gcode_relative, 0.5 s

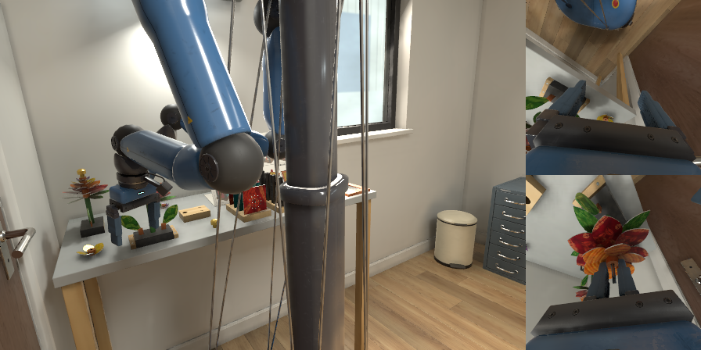R 405 51 181, 40 29 -87, -59 81 0, 19. L 272 190 112, 18 0 -98, 0 100 0, 94. Base. Camera -355 595 393, 51 -83 -23, -85 -52 -6

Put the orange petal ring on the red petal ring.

T1 G91 G1 X0.3 Y0.1 Z-6.1 A0.0 B0.0 C0.0 S30.5
